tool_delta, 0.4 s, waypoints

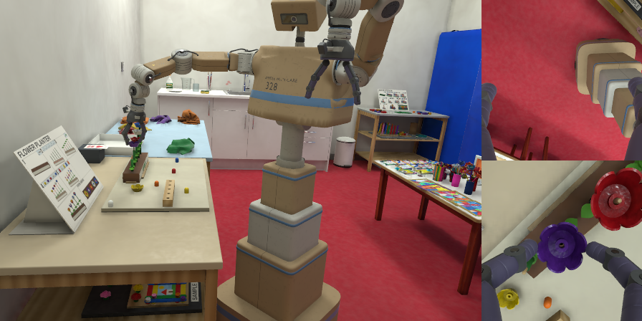R -462 385 1593, -16 98 12, 60 0 80, 47, tips 0 -32 146, 0 32 146. L 256 87 1005, 0 100 0, -74 0 67, 126, tips 0 75 146, 0 -74 147. Base. Camera 562, 1 27 96, 100 -5 0

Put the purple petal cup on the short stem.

R498500510500500500499t500500501i500498500 L500500500
